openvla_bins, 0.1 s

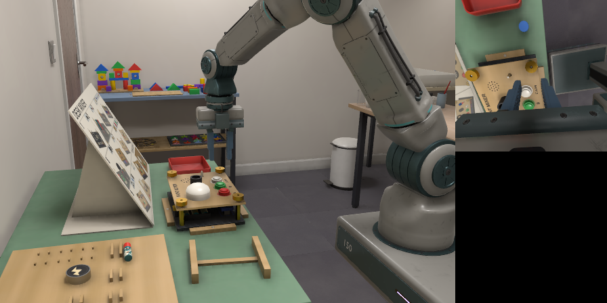R -19 8 1056, 1 96 29, 99 -5 16, 33. Base. Camera 423, 0 -96 -29

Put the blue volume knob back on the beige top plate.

123 132 148 128 96 119 77 128 128 128
